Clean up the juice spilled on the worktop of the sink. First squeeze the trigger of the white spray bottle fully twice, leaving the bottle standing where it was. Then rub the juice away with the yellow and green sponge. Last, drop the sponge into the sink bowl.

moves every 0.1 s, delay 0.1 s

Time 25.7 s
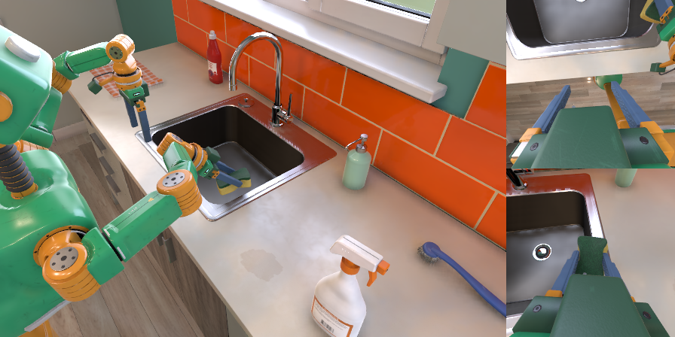C540 R491671443562571535546503412044e468620373 L427641453500600499560499420080e379599453

R482501530499483499500
R485516525499485499500
R489529518500489500500
R494531508501494500500
R498525500
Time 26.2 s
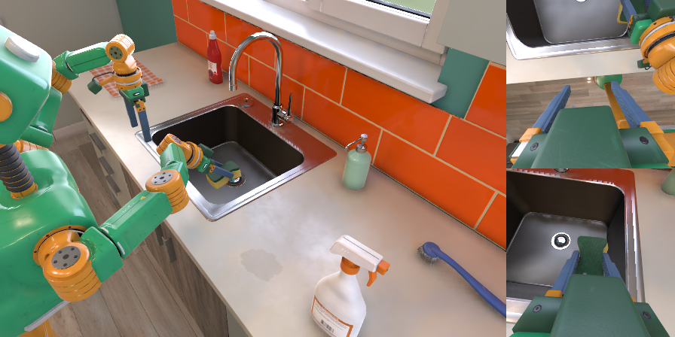C540 R483681457552571547567500426044e460627379 L427641454500600499560499420080e379599453

R500514498
hold
hold
hold
hold
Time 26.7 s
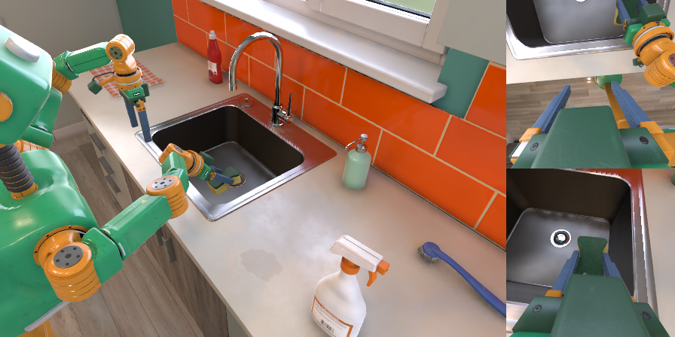C540 R483685457552571548568500427044e460629379 L427641453500600499560499420080e379599453

hold
hold
R500499497
hold
hold
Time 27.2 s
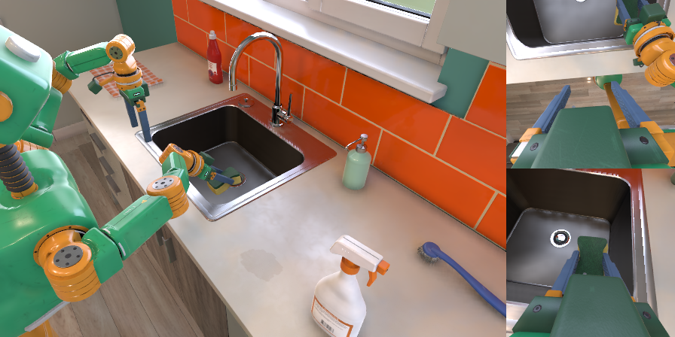C540 R483685457552571548568500427044e460629379 L427641453500600499560499420080e379599453

hold
R500500498500500500536
hold
hold
hold
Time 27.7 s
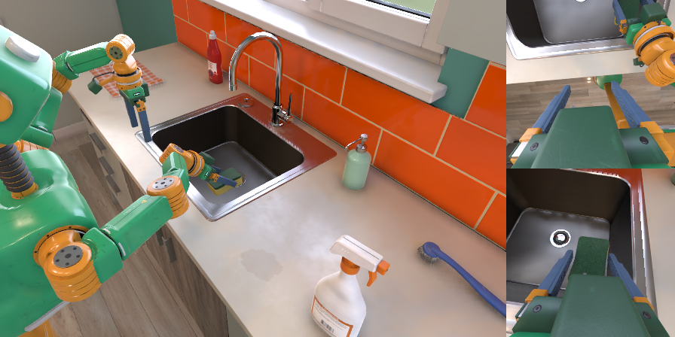C540 R483685457552571548568500427078e460629379 L427641453500600499560499420080e379599453

hold
hold
R497491496
R494476493
R492464491
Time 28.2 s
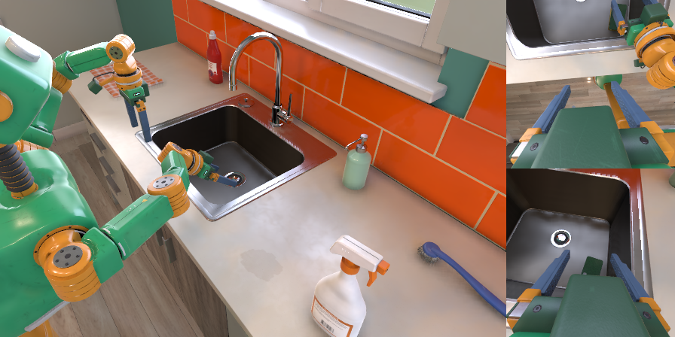C540 R482682457552571548568500427080e461628379 L427641454500600499560499420080e379599453

R490456490500499500500
R490457490
R492467492
R495479494
hold
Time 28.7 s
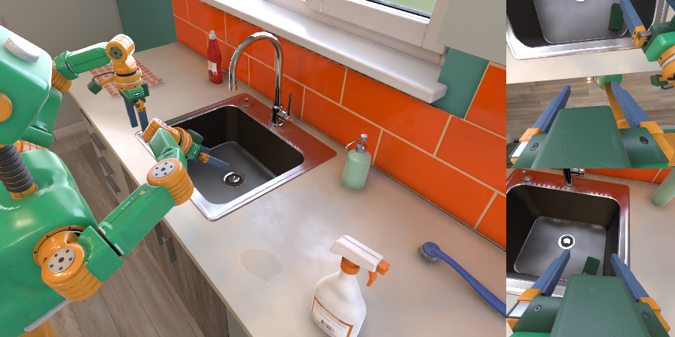C540 R477661452552571549568500427080e465614375 L427641453500600499560499420080e379599453

R500498498
hold
hold
hold
hold
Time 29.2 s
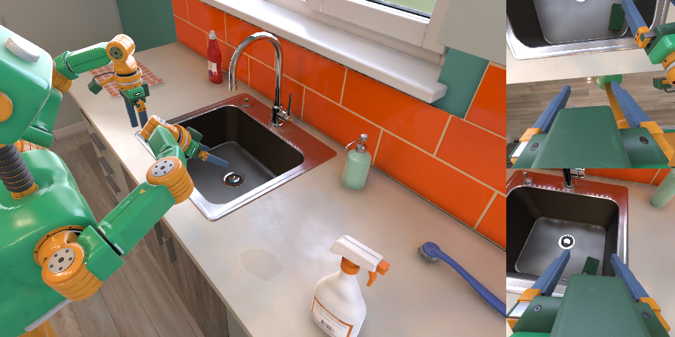C540 R477661452552571548568500427080e465614375 L427641453500600499560499420080e379599453

hold
hold
hold
hold
hold
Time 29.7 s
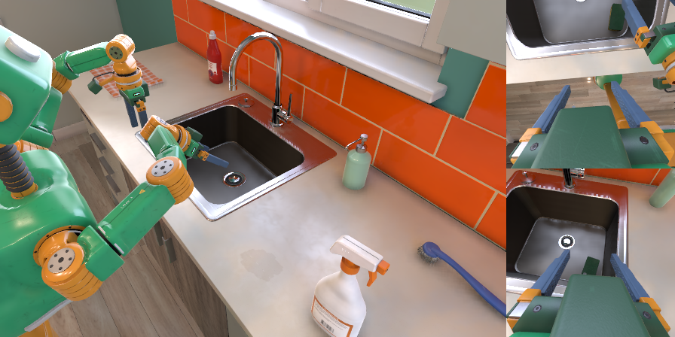C540 R477661452552571548568500427080e465614375 L427641453500600499560499420080e379599453

hold
hold
hold
hold
hold
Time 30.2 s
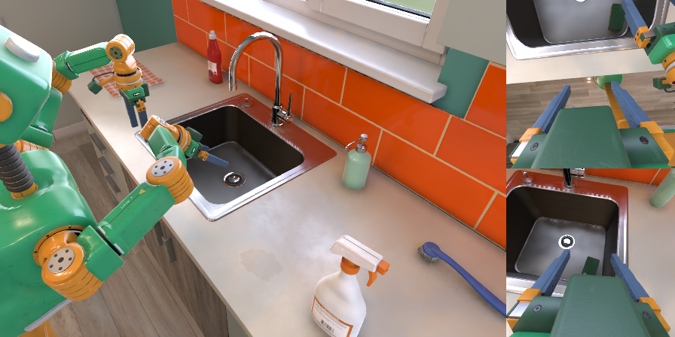C540 R477661452552571548568500427080e465614375 L427641453500600499560499420080e379599453

done
